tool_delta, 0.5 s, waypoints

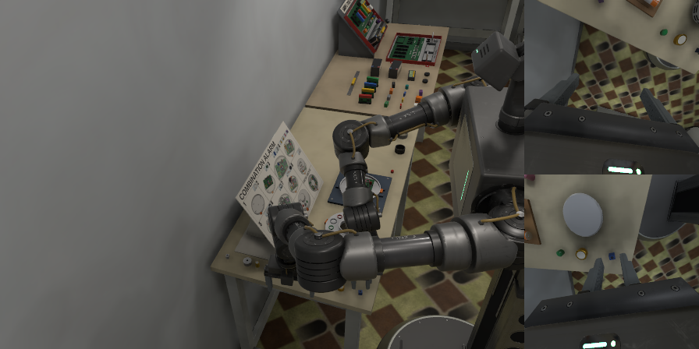R 191 1185 850, 0 100 0, 100 0 -7, 30. L -17 1120 799, 0 100 -1, 97 0 -22, 110. Base. Camera 1227, -6 65 76, 100 9 0

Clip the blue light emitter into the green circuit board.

R495499524500500505500 L500500500 B500500500
